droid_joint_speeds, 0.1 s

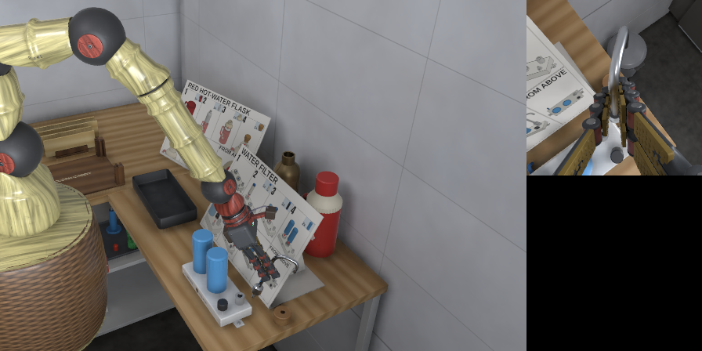R joints 23 -4 73 81 129 -3 53, 567 -233 175, 42 -21 -88, -43 -90 1, 8. Torso joints 385. Camera 85 -1185 1156, 36 76 -55, 92 -39 5

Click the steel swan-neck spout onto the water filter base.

[-0.26, -0.74, 1.09, -0.76, -0.20, -0.70, 0.94, 1.00, 0.000]
